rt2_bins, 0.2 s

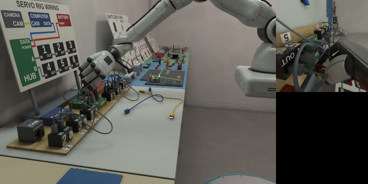R 848 252 70, 73 25 -64, -29 96 5, 0, tips 32 59 174, 31 90 178, 8 53 98, -14 52 85, -30 52 79. Base. Camera 392 1161 344, 22 -94 -28, -97 -23 1

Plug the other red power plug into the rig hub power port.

0 127 128 127 130 129 128 255 128 128 128 128 128 128 128 128 128 128 128 128 128 128 128 128 128 128
